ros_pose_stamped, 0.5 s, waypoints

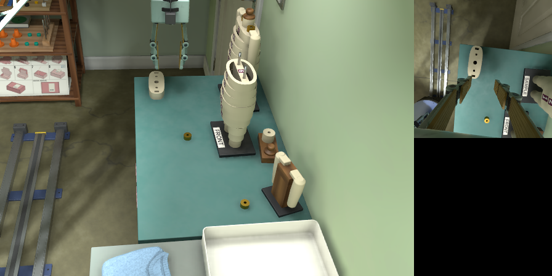R 1021 178 152, -1 -1 -100, 76 -65 0, 70. Base. Camera 86 -809 1010, 57 48 -66, 68 -73 7
pose: {position: {x: 1.0212, y: 0.1782, z: 0.1523}, orientation: {x: 0.908, y: 0.419, z: -0.004, w: 0.001}}
gripper: {position: 0.0700}
base: {forward: 0.0000, left: 0.0000, turn_left: 0.000}

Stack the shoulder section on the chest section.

pose: {position: {x: 1.0231, y: 0.2466, z: 0.0684}, orientation: {x: 0.911, y: 0.413, z: 0.000, w: 0.000}}
base: {forward: 0.0001, left: 0.0000, turn_left: 0.000}
